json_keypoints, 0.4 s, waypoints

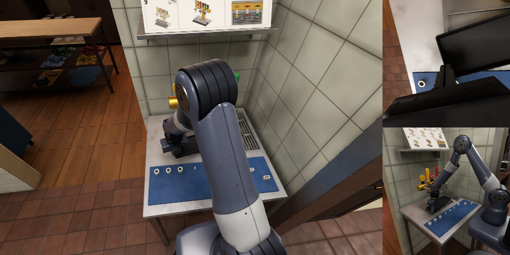R 498 160 66, 16 5 -99, 21 -98 -2, 2. Base. Head -8 47. Camera 20 143 756, 67 -9 -74, -13 -99 0
{"arm": {"points": [478.3, 153.5, 184.4, 495.4, 170.8, 66.4, 500.2, 149.1, 66.0]}, "base": [0.0, 0.0, 0.000], "head": [-0.132, 0.827]}

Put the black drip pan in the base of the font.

{"arm": {"points": [526.5, 148.6, 166.9, 547.5, 158.5, 48.7, 548.0, 138.5, 48.8]}}
